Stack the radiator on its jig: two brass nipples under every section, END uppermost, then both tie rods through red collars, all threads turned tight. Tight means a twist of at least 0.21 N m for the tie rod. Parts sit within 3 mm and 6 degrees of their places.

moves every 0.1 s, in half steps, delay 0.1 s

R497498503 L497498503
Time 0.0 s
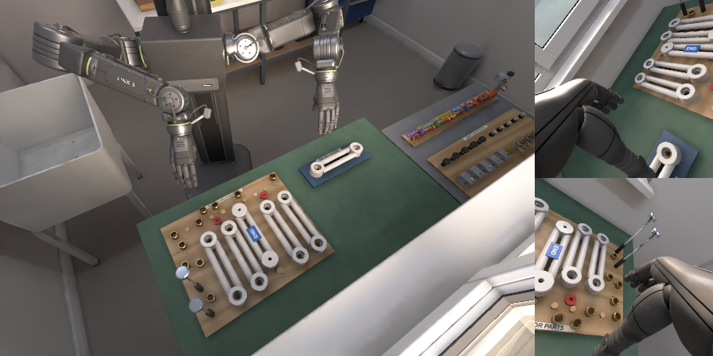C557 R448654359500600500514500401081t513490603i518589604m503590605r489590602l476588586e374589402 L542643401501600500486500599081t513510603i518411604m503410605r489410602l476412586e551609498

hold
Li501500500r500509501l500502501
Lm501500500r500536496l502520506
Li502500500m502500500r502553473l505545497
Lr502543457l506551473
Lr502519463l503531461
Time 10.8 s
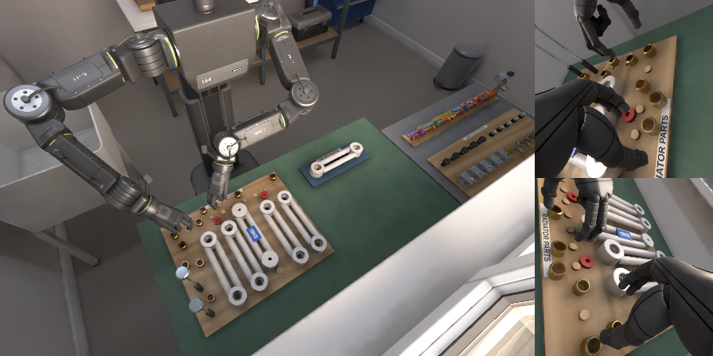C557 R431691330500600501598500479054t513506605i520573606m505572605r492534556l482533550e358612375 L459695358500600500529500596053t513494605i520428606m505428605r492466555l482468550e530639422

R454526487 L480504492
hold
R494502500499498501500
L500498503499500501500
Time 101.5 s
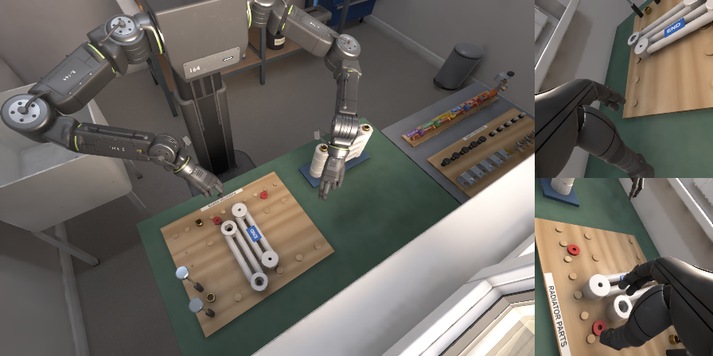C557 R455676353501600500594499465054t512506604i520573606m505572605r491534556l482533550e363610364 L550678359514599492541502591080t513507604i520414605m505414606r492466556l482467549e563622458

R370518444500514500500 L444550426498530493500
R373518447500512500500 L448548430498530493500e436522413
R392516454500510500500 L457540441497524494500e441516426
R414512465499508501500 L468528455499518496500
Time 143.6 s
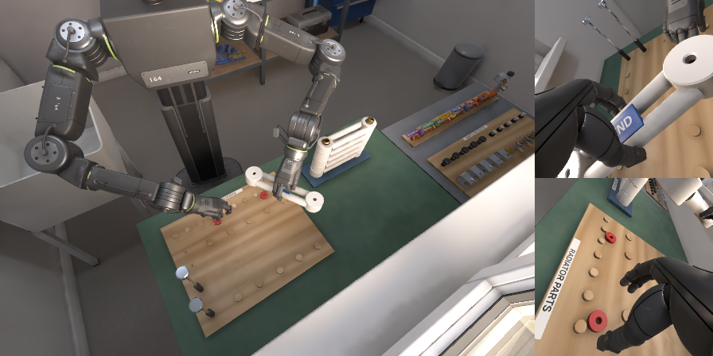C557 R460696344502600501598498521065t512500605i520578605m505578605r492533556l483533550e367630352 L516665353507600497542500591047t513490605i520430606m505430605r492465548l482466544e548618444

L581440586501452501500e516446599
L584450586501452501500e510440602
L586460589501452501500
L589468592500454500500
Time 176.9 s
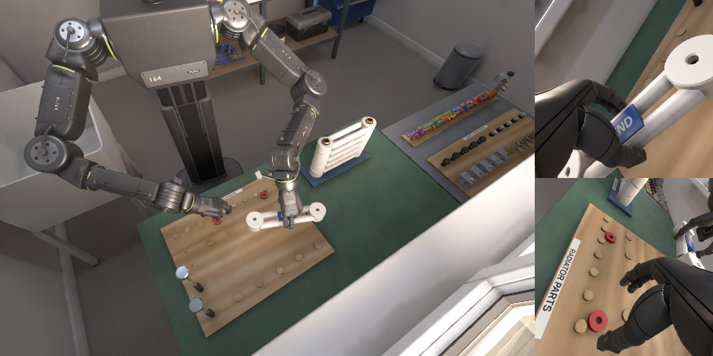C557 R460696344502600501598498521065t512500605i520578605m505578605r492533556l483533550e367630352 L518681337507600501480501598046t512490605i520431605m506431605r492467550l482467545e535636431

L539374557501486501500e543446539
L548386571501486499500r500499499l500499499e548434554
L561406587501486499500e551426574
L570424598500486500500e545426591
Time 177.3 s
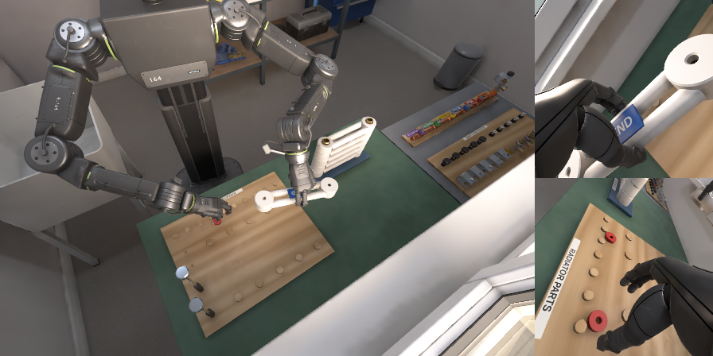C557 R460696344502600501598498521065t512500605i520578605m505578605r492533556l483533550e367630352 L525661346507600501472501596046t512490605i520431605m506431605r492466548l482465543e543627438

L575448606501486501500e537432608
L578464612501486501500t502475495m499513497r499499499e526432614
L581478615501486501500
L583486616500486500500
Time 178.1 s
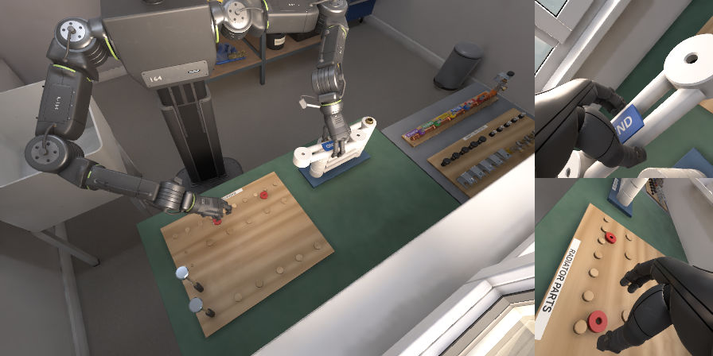C557 R460696344502600501598498521065t512500605i520578605m505578605r492533556l483533550e367630352 L553652383507600502458501591046t513490605i520431605m505431605r491465547l482465543e550600476

L581492615500486500500
L578492612500486500500
L568492596501490499500
L554494577501492499500
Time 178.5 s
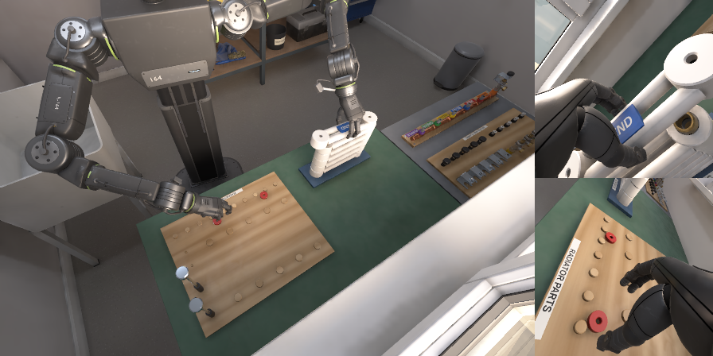C557 R460696344502600501598498521065t512500605i520578605m505578605r492533556l483533550e367630352 L567652402506600503452501588046t513490605i520431605m505431605r491465547l482465543e544583491

L532494548
hold
hold
hold
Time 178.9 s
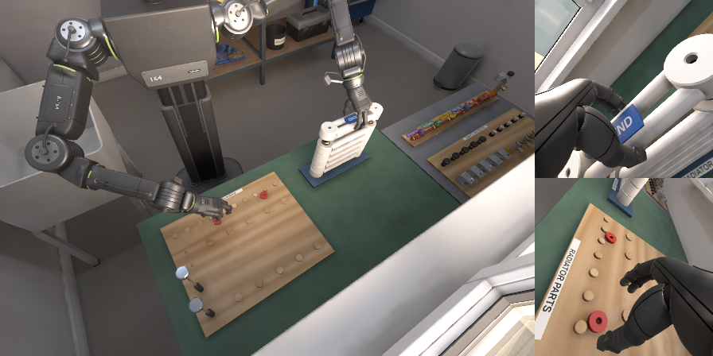C557 R460696344502600501598498521065t512500605i520578605m505578605r492533556l483533550e368630352 L573652410506600503449500586046t513490605i520431605m505431605r491465547l482465543e540577495

hold
hold
hold
L493494502
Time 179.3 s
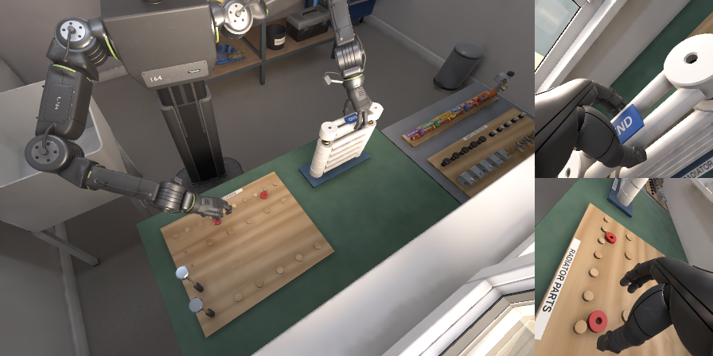C557 R460696344502600501598498521065t512500605i520578605m505578605r492533556l483533550e367630352 L573652410506600504449500586046t513490605i520431605m505431605r491465547l482465543e540577495

hold
L493494502
hold
hold
hold
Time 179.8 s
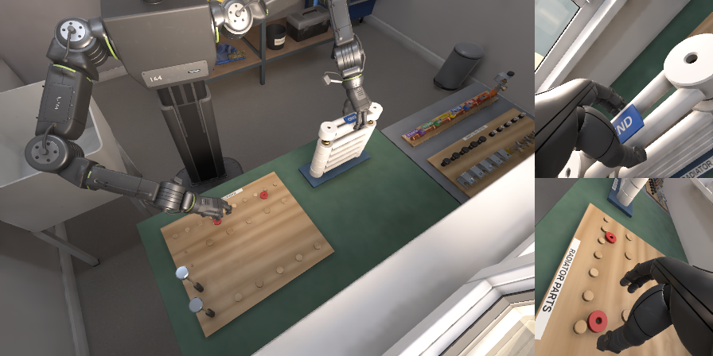C557 R460696344502600501598498521065t512500605i520578605m505578605r492533556l483533550e367630352 L572652410506600504449500586046t513490605i520431605m505431605r491465547l482465543e540577495

L500510500501500499500
L503524497
L501532499
L500526500501500499500
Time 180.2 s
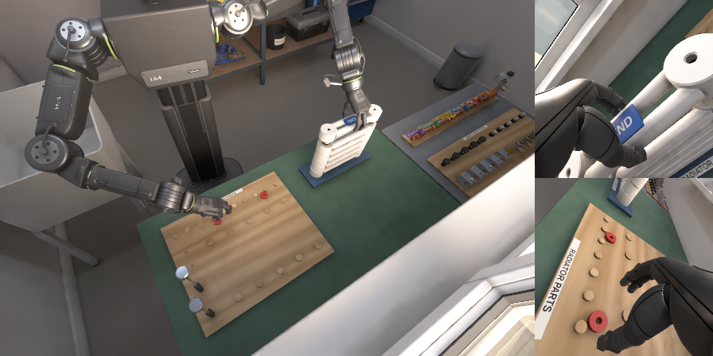C557 R460696344502600501598498521065t512500605i520578605m505578605r492533556l483533550e367630352 L573655410506600504449500586046t513490605i520431605m505431605r491465547l482465543e540578494

L496522501t500475495r500499500
L496516501
L496510501
hold
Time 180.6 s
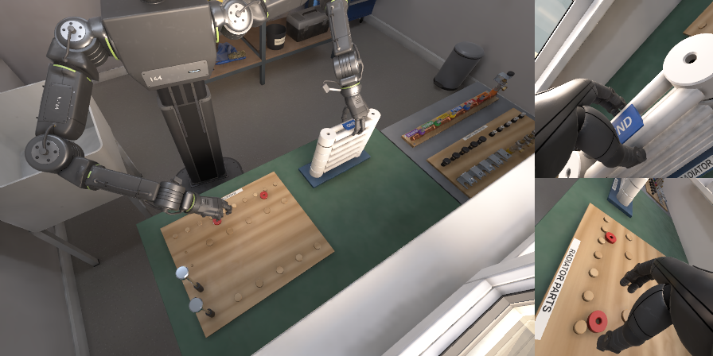C557 R460696344502600501598498521065t512500605i520578605m505578605r492533556l483533550e367630352 L573659410507600505449500586046t512490605i520431605m505431605r491464547l482465543e542580493

hold
hold
L496486501
L496474501
L496462501
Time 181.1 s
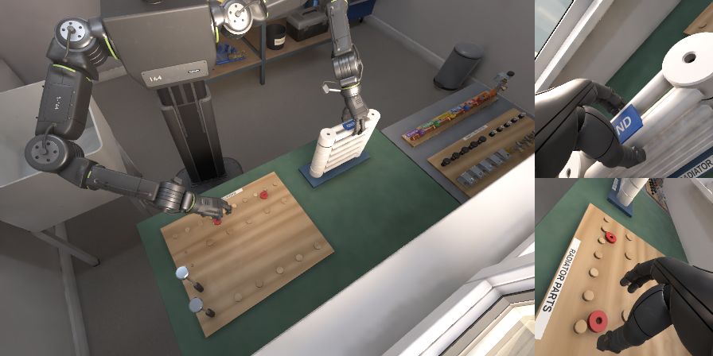C557 R460696344502600501598498521065t512500605i520578605m505578605r492533556l483533550e368630352 L573659410507600505449500586046t512490605i520431605m505431605r491464547l482465543e542580493

L496458501
L496468501
hold
L499490501
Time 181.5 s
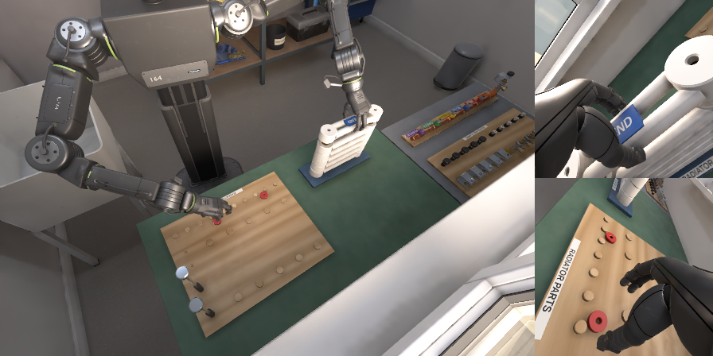C557 R460696344502600501598498521065t512500605i520578605m505578605r492533556l483533550e367630352 L573654410507600505449499586046t512490605i520431605m505431605r491464547l482465543e541578494

hold
hold
hold
L496506501500498497500
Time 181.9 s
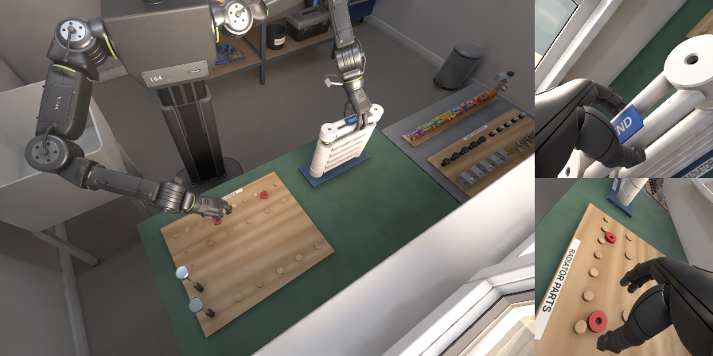C557 R460696344502600501598498521065t512500605i520578605m505578605r492533556l483533550e368630352 L573653410507600505449499586046t512490605i520431605m505431605r491464547l482465543e540578494

L496518501
L497524500500498497500
L497522500
L496518501
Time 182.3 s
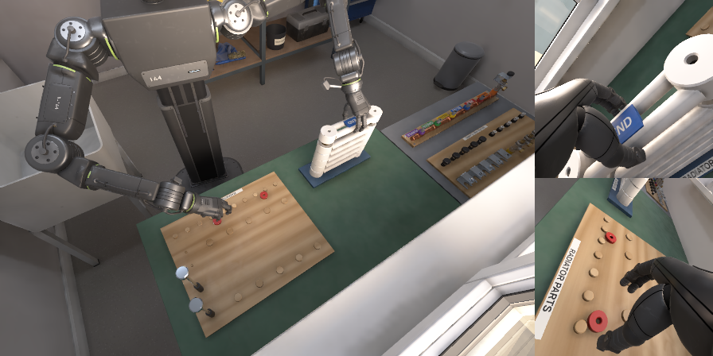C557 R460696344502600501598498521065t512500605i520578605m505578605r492533556l483533550e367630352 L573656410508600505449500586046t512490605i520431605m505431605r491464547l482465543e541579493

L496514501
L496508501t502476495i500513499
hold
hold
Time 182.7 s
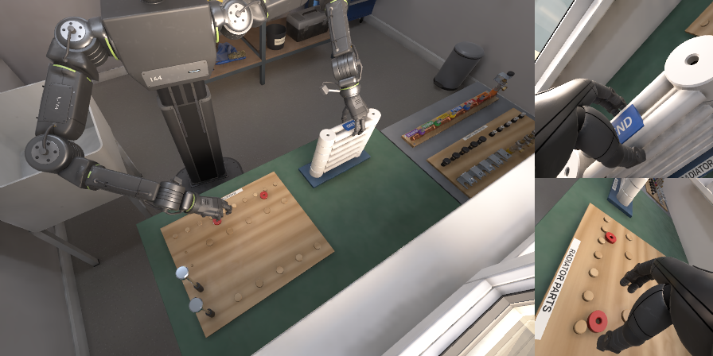C557 R460696344502600501598498521065t512500605i520578605m505578605r492533556l483533550e367630352 L573660410508600505448500586046t512490605i520431605m505431605r491464547l482465543e542581493

hold
Rt500501499i500495500m500497500 L496498501t501481497i499509499m499510498
R497502500t500504499i500493500m500495500 L496498501501500499500t500493500i500503500m500503500
R494514497499500499500t500504500 Lt500501500i500499500m500499500
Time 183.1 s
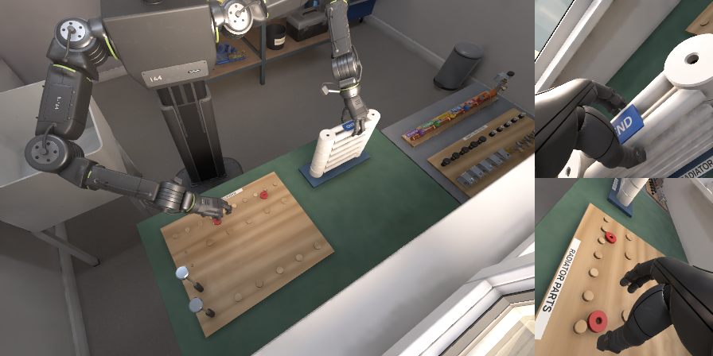C557 R460696344502600501598498521064t512501605i520577605m505577605r492533556l483533550e368630352 L573660410508600505448500586047t512490604i521432606m505431605r491464547l482465543e542581493

R491530494t500506500i500494500m500495500 Lt500501500i500499500m500499500
R493548496t500506500i500494500m501495500 L497496503t500501500i500498500m500498500
R494560497t500505500i500494500m501495500 L497494503t500502500i500498500m500498500
R497556500t500505500i500495500m500495500 L499482501t500506500i500495500m500495500r500501501l500501501
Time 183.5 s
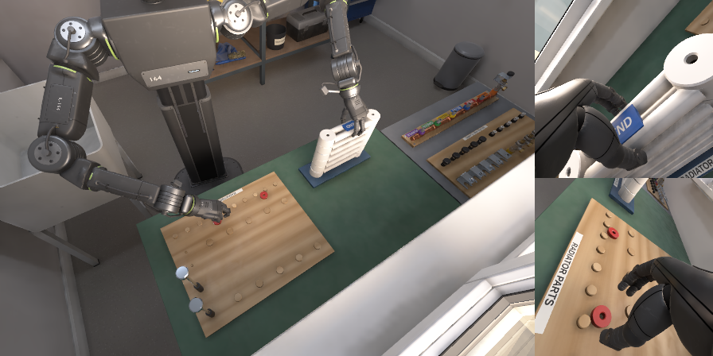C557 R459700343502600500598498521050t513507604i520568605m505571605r492533556l483533550e368632353 L573660410509599505448500586051t512493605i521429606m505429605r491464547l482465543e542581493

R497542500t500505500i500495500m500495500 L497468500t500508500i500493500m500492500r500501504l500501503
R497524500t500504500i500495500m500495500 L489448495t500505500m500494500r500501503
Rt500504500i500496500m500495500 L480436486i499497500m500498500r500501506l501501505
Rt500504500i500496500m500495500 L460444470499500501500r500501504
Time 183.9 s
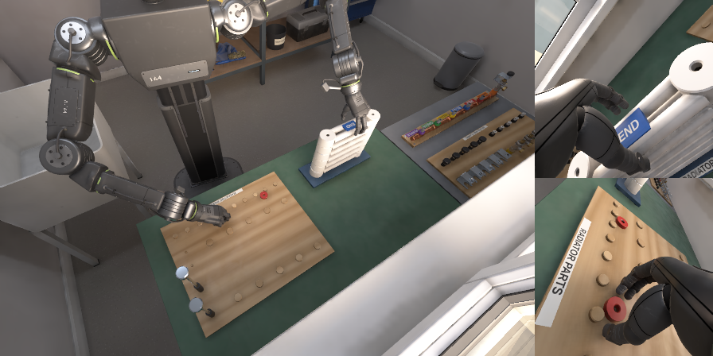C557 R459708343502600500598498521038t513512604i520562605m505564605r492533556l483533550e370637355 L573656409509599505448500586065t512500605i521423606m505422605r492465550l482466545e541579493

Rt500504500i500496500m500495500 L444462454r500500504
Rt500504500i500496500m500495500 L431480442l500500501
Rt500505500i500496500m500495500 L427490438499500501500r500500501l500500501
Ri500496500m500495500 L425494436497500503500
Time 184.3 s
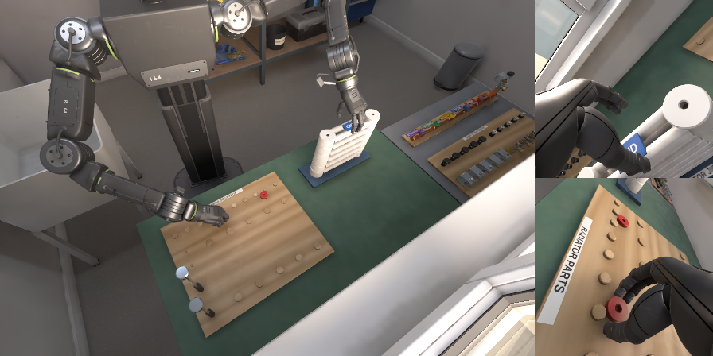C557 R459708343502600500598498521031t513514604i520557605m505558605r492533556l483533550e370637355 L565648403508600505448500586065t512500605i520422606m505422605r492466555l482467549e542580492

Rt500506500i500496500m500495500 L424496438
Rt500506500i500496500m500495500 L423502442
Rt500501500i500496500m500499500 L421510443499500501500
Rt500505499i499500500m500498499 L421520446497500503500
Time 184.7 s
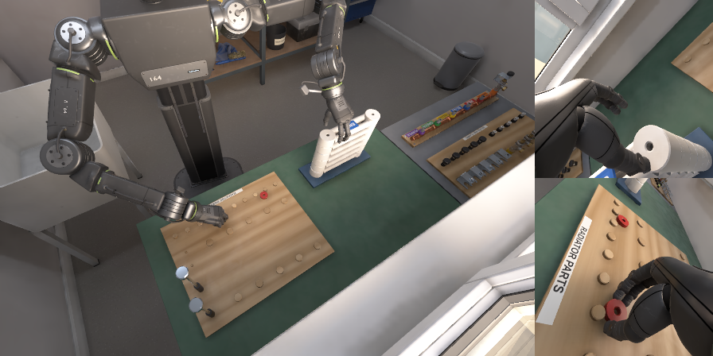C557 R459708343502600500598498521025t513515605i520553605m505553606r492533556l483533550e370637355 L553648392507600504448501585065t512500605i520422606m505422605r492466555l482467550e547590485

R499498501t500510498i499498499m500497498r500501498l500500499 L420530451
R497478503t501515497i499496498m500495497r500500497l500500498 L421540458497500503500
R493456502500502500500t501515497i499495498 L422546463
R470434496500510500500m499493498r500500498l500500498 L426552467499500501500
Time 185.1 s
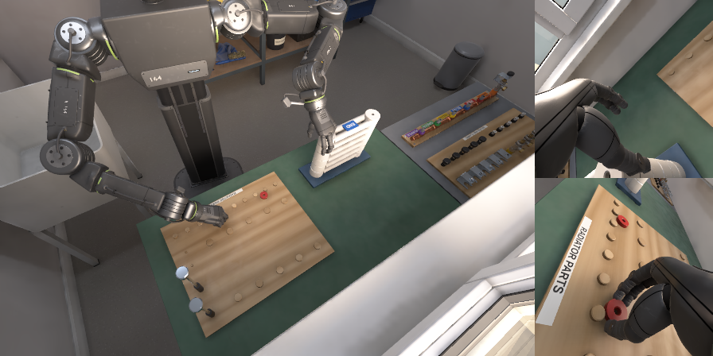C557 R459708343502600500598498521023t513517604i520553605m506553605r492534554l482533549e370636355 L540652383506600503448501585065t512500605i520422606m505422605r492466555l482467550e550603474

R442426491500520500500i499494499r500500498l500500498e428452489 L426558473497500503500e495568442
R412432485500532500500r500500498 L430564477
R392442482500538500500r500500498l500500498 L432568481
R381452480501542501500 L433570483499500501500
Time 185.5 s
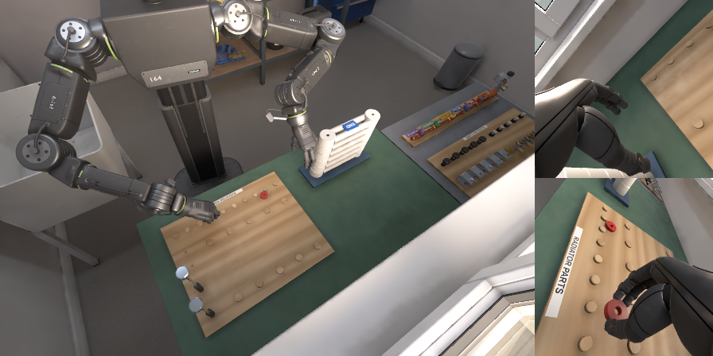C557 R451696341502600499599498511023t513518604i520552605m505553606r492534552l482533546e359629353 L528662378504600501447501585065t512500605i520422606m505422605r492466555l482467550e550615465

R379454478501542501500i499494498m500493497r500500498l500501498 L436572486
R379456478501544501500 L438572487497500503500
R379456478501544501500t500513498r500501498l500501498 L438574487
R379456478501544501500 L438574487497500503500
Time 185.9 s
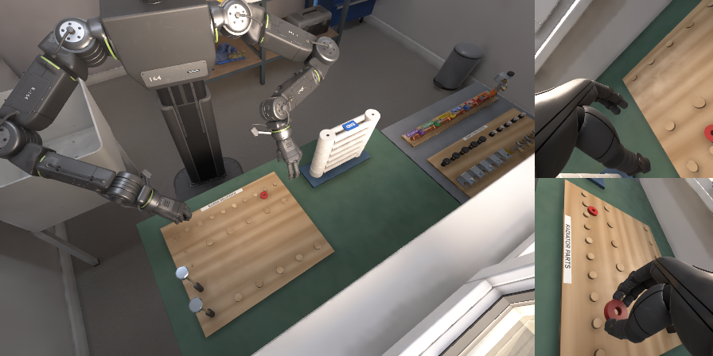C557 R431688337501600499599499486022t513517604i520552605m505553605r492533550l482534544e339623359 L517675375503600501447501585065t512500605i520422606m505422605r492466555l482467550e546626458

R378456480501544501500 L439572486
R379456478501544501500 L440572487e465556467
R384458479501542501500i499495498r499501499l500501500 L445568488499500501500
R401462482500536503500 L455554492
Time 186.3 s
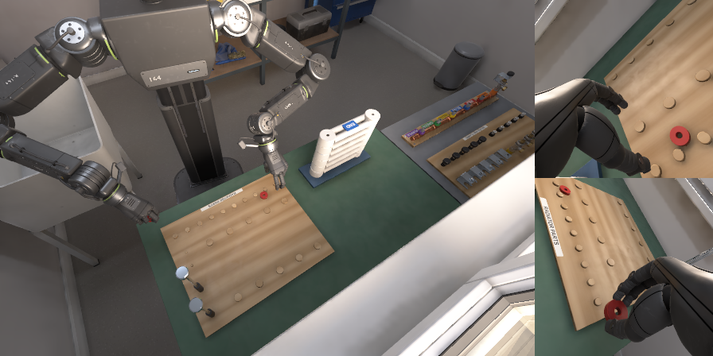C557 R411681334501600500592499460023t512517605i520552605m505553605r492534548l482535543e323615369 L507687372502600500447501585065t512500605i520422606m505422605r492466555l482467550e540637453

R423472487499528501500 L466540495
R455482492 L480522498499500501500
R479492499500508500500t501509498i500497499m500495498r500501499
hold
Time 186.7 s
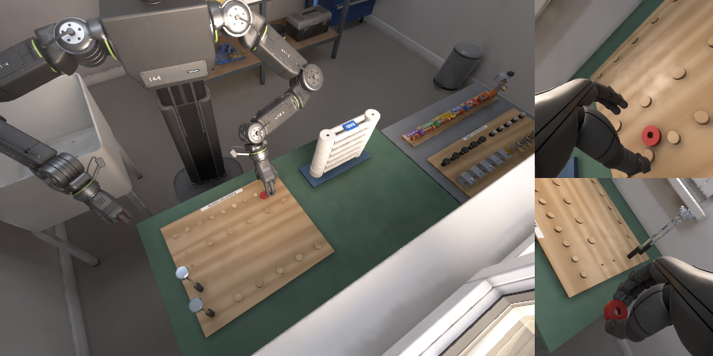C557 R396676331500600499583499445023t512517605i519552605m505553605r491535548l482535543e314608377 L500695371502600499447501585065t512500605i520422606m505422605r492466555l482467550e536643449

Rr500501500
hold
hold
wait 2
R503500503 L504500501
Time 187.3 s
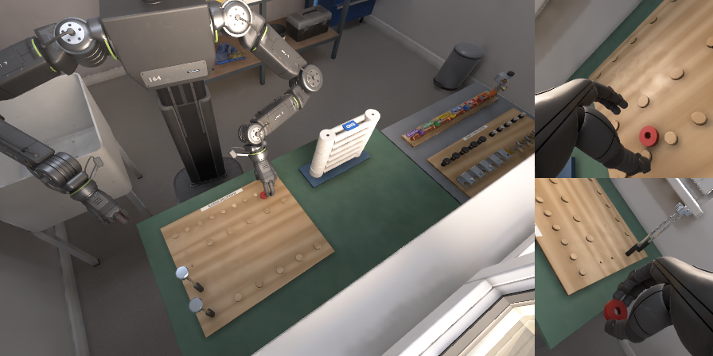C557 R395676331500600500583500444023t512517604i520552605m505553605r491536547l482536543e314607377 L500696370501600499447501585065t512500605i520422606m505422605r492466555l482467550e536643449

L506500503
hold
R501498501
hold
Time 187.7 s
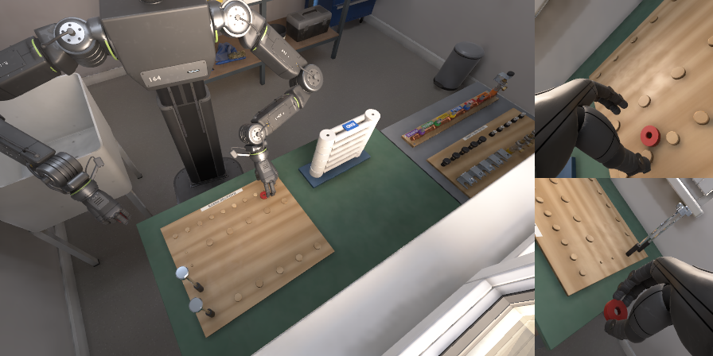C557 R396676331500600500583500444023t512517604i520552605m505553605r491536547l482536543e314608377 L500696370501600499447501585065t512500605i520422606m505422605r492466555l482467550e536643450

hold
R510496504 Lt500496500i500503500m500504500
R523492505500498500500 L500502500499500501500i500504500m500505500
R543484508 L500514497t500496500m500505500
R557480510 L500530494t500496500i500504500m500505500
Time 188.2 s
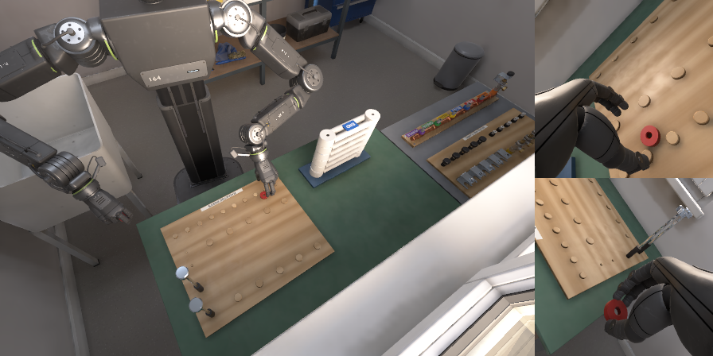C557 R398675331500600500583500444023t512517604i520552605m505553605r491536547l482536543e315608376 L500696370501600499447501585059t512497605i520425606m505426605r492466555l482467550e536643450

R570476511500498500500e535516461 L500548494t500496500i500504500m500505500
R575474511500496500500e542518457 L500560497t500496500i500504500m500505500
R578472511e543516455 L500556500t500496500i500504500m500505500
R579472513499496499500e549518455 L500544503t500496500i500504500m500505500
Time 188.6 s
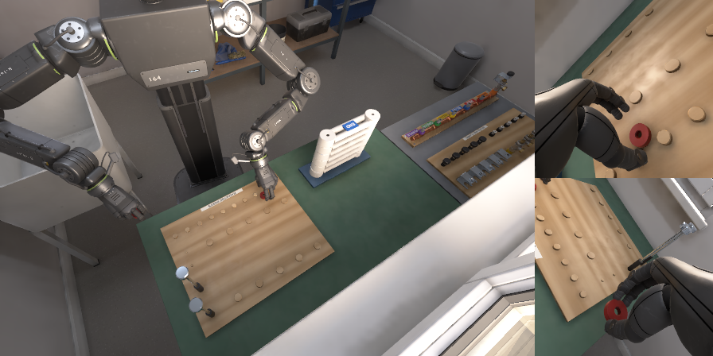C557 R409671332500600500584500445023t512517604i520552605m505553605r491536547l482536543e320611371 L500704369500600499447501585049t512492605i520429606m505432605r492466555l482467550e534645450

R578472514 L500524503t500496500i500504500m500505500
R579472516499496499500 Lt500496500i500505500m500505500
R579472513 Lt500496500i500505500m500505500
R579472513500496500500 Lt500496500i500505500m500505500
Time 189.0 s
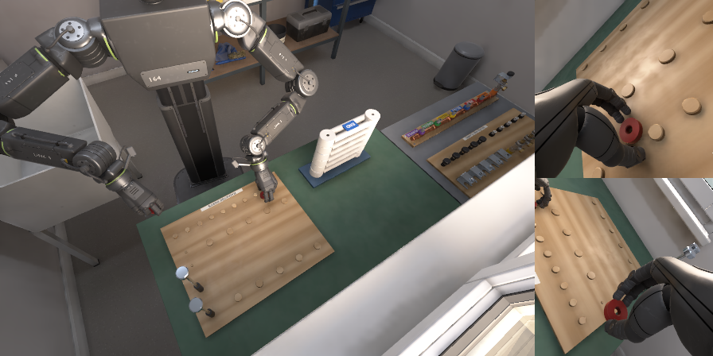C557 R423667334500600500585499447023t512517604i520552605m505553605r491536547l482536543e328614363 L500708369500600499447501585040t512489605i520435606m505438605r492466555l482467550e532647450

R579472513 Lt500495500i500506500m500505500
R579472513499496499500 Li500506500m500505500
R579472513 Lt501495500i500506500m500505500
R579474513499496499500 Lt501494500i500506500m500505500
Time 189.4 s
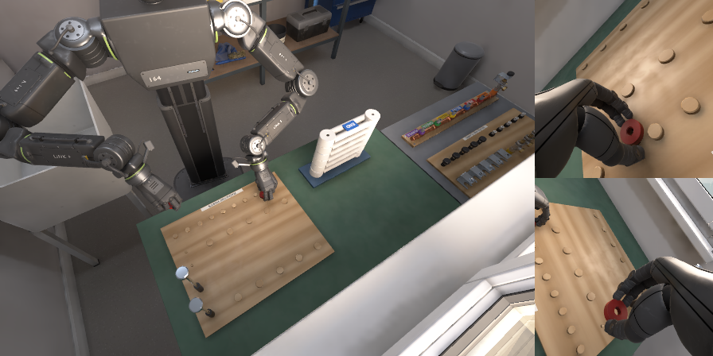C557 R436662336500600500586499449023t512517604i520552605m505553605r491536547l482536543e340617356 L500708369500600499447501585032t512488605i520442606m505444605r492466555l482467550e532647450

R579472513 L500502500t501494500i500506500m500505500
R579472513500496500500e579498470 Lt501493500i500506500m500505500
R579472513e579494473 Lt501493500i500506500
R579474513499496499500e580494477 L501498501t501496499i500504499m500501499
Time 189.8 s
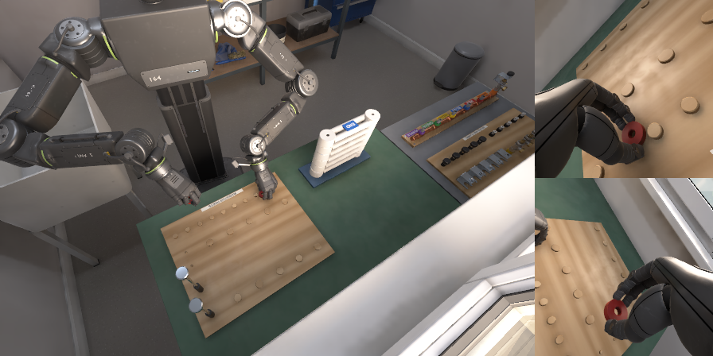C557 R450658338500600499587499450023t512517604i520552605m505553605r491536547l482536543e352618351 L500708369500600499447501585025t512486605i520448606m505449606r492466555l482467550e532647450

R579474513e577492480 L500478503t501491498m500503498
R578472514500496497500 L504450501t501486498i499505498m500505498r500500498l500500498
R577472513 L518418493499508499500t501484497i499507498m500506498
R577472513499496499500 L538398484499516499500i498507497r500500497l501500498
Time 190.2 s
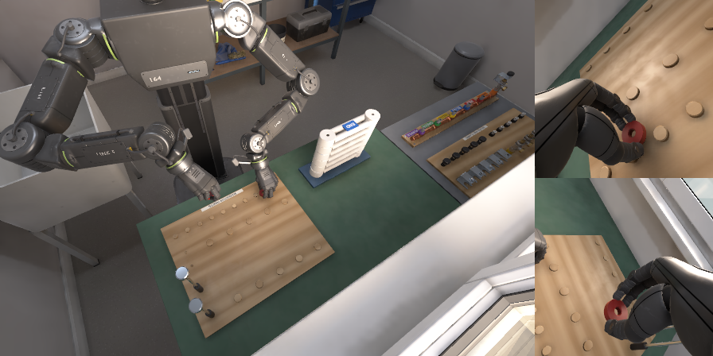C557 R464653340501600500588499452023t512517604i520552605m505553605r491536547l482536543e366616347 L501703369500600498447502585022t513484605i520449606m506450605r492466554l482467549e533646450

R577472513 L558390475500524500500i498508497m499506497l501499498e552424503
R578472514t502510498 L570390468500528500500r500500498e554416505
R578472514499498499500 L577392463500530500500r500500498l500500498
R577472513499496499500 L580392463499532501500
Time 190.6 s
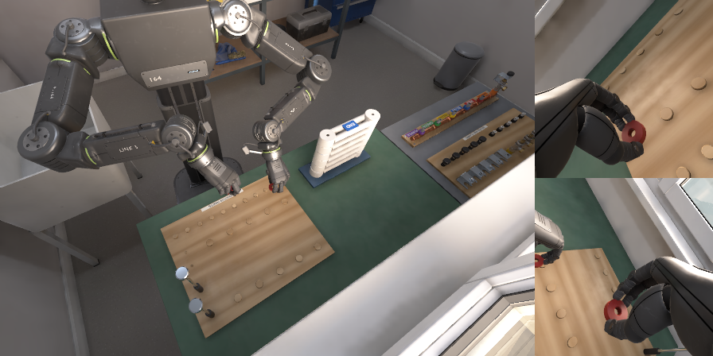C557 R477649341501600499588499453023t513517604i520552605m505553605r491536547l482536543e379614346 L511686364501600498459502591022t513484605i520449606m505450605r492466552l483466547e541635450

R572472511 L580392463499532501500r500500498l500500498
R565476513t500511498i499495499m500494498 L579392465499532501500
R551480510500498497500t500513498 L577392463499532499500r500500498l500499498
R537486508t500511498 L577394463499532499500
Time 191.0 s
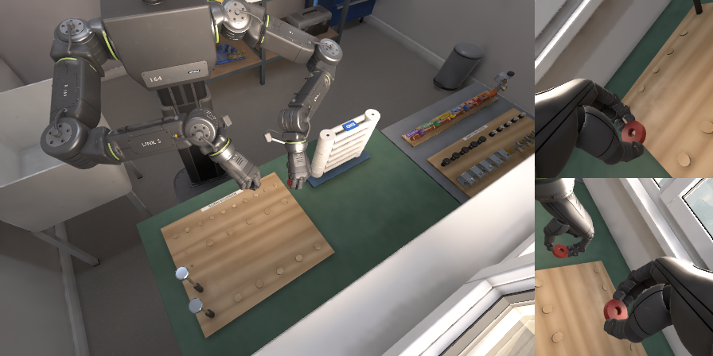C557 R490645343501600499589499455023t513517604i520552605m505553605r491536547l482536543e392612347 L525668358500600499477501597022t513484605i520449606m505450605r492466550l482466544e547622452

R518492504t500509499i499496499m500495498 L577392463499532499500
L576396465499532499500t500486497r500499499l500499499
L563410469499526499500
R496498501500500500500 L548430477499522499500
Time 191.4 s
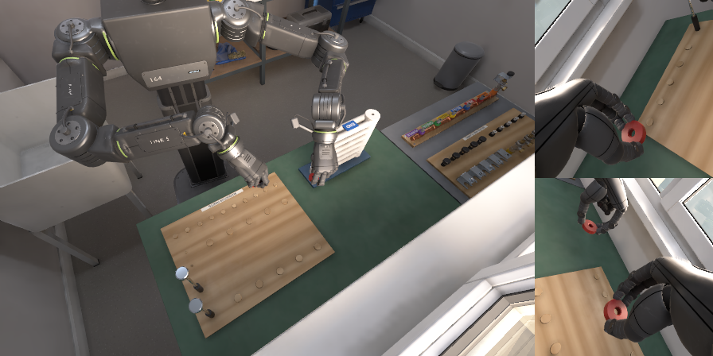C557 R494644344502600499590498456023t513517605i520552605m506553605r491536547l482536543e397611348 L538650352500600498496502600022t512484605i520449606m505450605r492466548l482465543e549615450

L528456488
L513478496r499499499
R499498501 L503492500500502500500t500488498i499507498m500505498
Lt500490498i499506498m500504498
